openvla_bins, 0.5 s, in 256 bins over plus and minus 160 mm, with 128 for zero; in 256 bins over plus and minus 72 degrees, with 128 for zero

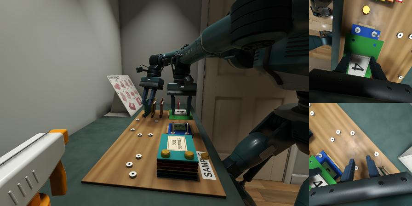R -36 -1 669, -23 97 -10, -79 -12 60, 31. L 108 38 586, 1 98 21, -99 -2 14, 50. Base. Camera 887, 0 -98 -21

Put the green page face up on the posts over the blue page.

128 128 128 128 128 128 72 124 131 117 128 128 128 105 128 128 128
